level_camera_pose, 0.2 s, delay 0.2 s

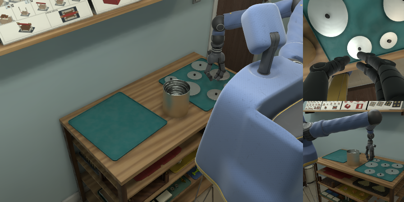R 389 1093 1595, 2 100 -9, 94 1 35, 16, tips 0 -20 177, 15 18 178, -15 19 178. Base. Camera 2081, 0 63 78, 100 1 0
R597773649502600491594501535016t500500500i500500500m500500500 B500500500

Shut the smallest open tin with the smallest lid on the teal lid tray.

R621786663503600492594500535016t500500499
